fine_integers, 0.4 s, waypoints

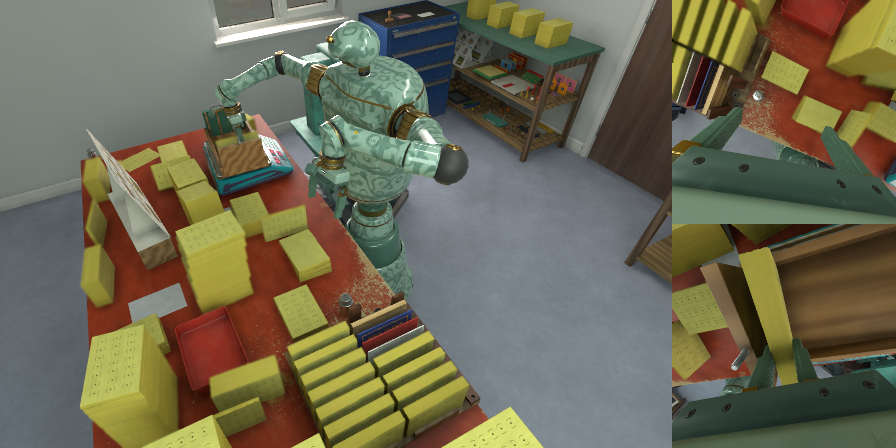R 316 -494 248, -1 11 -99, -25 -96 -11, 25. L 407 246 412, 24 0 -97, 1 -100 0, 110. Base. Camera 904 984 1156, -43 -60 -68, -79 61 -4
31576,-49385,24806,-30078,3752,368,2453,40710,24568,41245,31167,203,3873,11000,0,0,0

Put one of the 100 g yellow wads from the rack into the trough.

31699,-49227,24006,-30025,3743,324,3950,40753,24589,41222,31167,207,3865,11000,-12,-34,-4
